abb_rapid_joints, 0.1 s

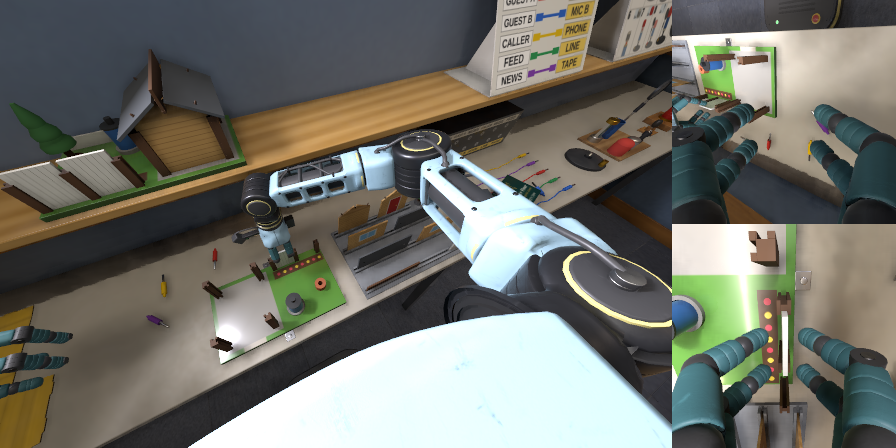R joints 79 20 -99 89 80 -77 71, 459 -27 863, 1 1 -100, 100 0 1, 24, tips 19 -20 131, 19 20 131, -19 19 131, -19 -20 131. L joints 101 102 -102 114 117 -84 -80, 345 365 1002, 0 -50 -87, 0 87 -50, 49, tips 19 33 131, 19 -33 131, -19 -33 131, -19 33 131. Torso joints 722. Base. Head -26 54. Camera 119 -30 1412, 52 -26 -81, -44 -90 0
T_ROB_R: MoveAbsJ [79.1,19.6,-98.8,88.6,79.5,-76.7,71.2], vmax, fine, tool0;
T_ROB_R: g_MoveTo 23.9;
T_ROB_R: Set_thumb [18.7,-20.4,130.5];
T_ROB_R: Set_index [18.6,19.7,131.0];
T_ROB_R: Set_middle [-18.6,19.2,130.6];
T_ROB_R: Set_ring [-18.6,-19.7,130.6];
T_ROB_L: MoveAbsJ [101.1,102.5,-102.4,114.3,116.6,-83.7,-79.8], vmax, fine, tool0;
T_ROB_L: g_MoveTo 49.5;
T_ROB_L: Set_thumb [18.5,33.0,131.1];
T_ROB_L: Set_index [18.6,-32.7,131.2];
T_ROB_L: Set_middle [-18.6,-32.6,131.0];
T_ROB_L: Set_ring [-18.6,32.7,131.1];
Set_torso [721.6];
Set_base [0.0,0.0,0.0];
Set_head [-26.1,54.4];

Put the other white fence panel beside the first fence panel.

T_ROB_R: MoveAbsJ [81.3,29.4,-98.5,99.5,80.1,-78.1,71.9], vmax, fine, tool0;
T_ROB_R: g_MoveTo 26.5;
T_ROB_R: Set_thumb [18.7,-21.5,131.4];
T_ROB_R: Set_index [18.6,21.1,131.1];
T_ROB_R: Set_middle [-18.6,20.5,131.4];
T_ROB_R: Set_ring [-18.6,-20.9,131.4];
T_ROB_L: MoveAbsJ [101.1,102.5,-102.6,114.4,116.4,-83.4,-79.9], vmax, fine, tool0;
T_ROB_L: g_MoveTo 49.9;
T_ROB_L: Set_thumb [18.4,32.7,131.1];
T_ROB_L: Set_index [18.6,-32.6,131.2];
T_ROB_L: Set_ring [-18.6,32.9,131.2];
Set_torso [723.7];
Set_base [-0.1,0.1,0.0];
